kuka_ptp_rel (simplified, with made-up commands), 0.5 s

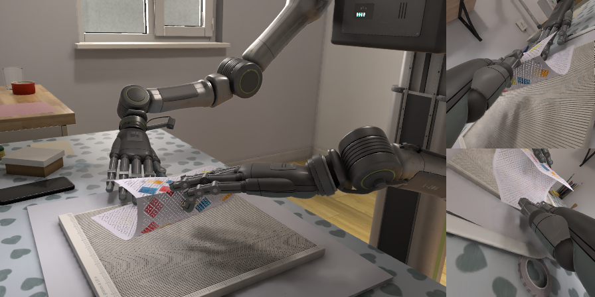R joints 42 3 46 56 -69 -83, 742 -47 722, 13 21 -97, 17 96 23, 35, tips 66 124 89, 32 170 115, 5 182 121, -21 172 116, -47 143 105. L joints 9 16 99 51 -51 -40, 650 238 778, 40 -23 -89, -71 54 -45, 11, tips 67 -123 89, 32 -167 120, 5 -137 148, -21 -172 116, -47 -146 101. Torso joints 738. Camera 928 765 1106, -42 -86 -30, -90 43 3

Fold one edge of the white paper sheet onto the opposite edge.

R: GRIP(20.3)
L: PTP_REL {A1 3.78, A2 -2.46, A3 1.76, A4 -8.60, A5 -9.68, A6 7.78}
L: GRIP(11.6)
